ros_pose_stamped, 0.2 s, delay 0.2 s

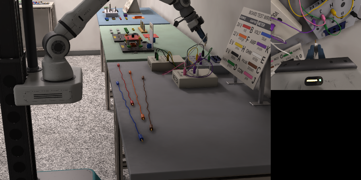R 810 136 191, 55 -11 -83, 37 92 12, 13. Base. Camera 218 -1826 590, 11 94 -32, 99 -12 -1
pose: {position: {x: 0.8098, y: 0.1364, z: 0.1914}, orientation: {x: 0.198, y: 0.936, z: 0.003, w: 0.291}}
gripper: {position: 0.0127}
base: {forward: 0.0000, left: 0.0000, turn_left: 0.000}

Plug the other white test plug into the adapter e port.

pose: {position: {x: 0.8441, y: 0.1521, z: 0.1295}, orientation: {x: 0.120, y: 0.928, z: -0.041, w: 0.349}}
gripper: {position: 0.0003}
